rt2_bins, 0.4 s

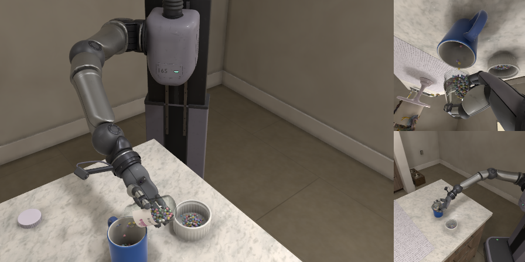R 753 65 154, 82 53 20, -5 43 -90, 40, tips 14 13 104, 18 63 105, 3 66 106, -10 66 102. Camera 1256 171 704, -82 -5 -57, -9 99 4

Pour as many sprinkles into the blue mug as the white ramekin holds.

0 128 128 134 126 76 102 176 128 128 128 128 128 128 128 128 128 128 128 128
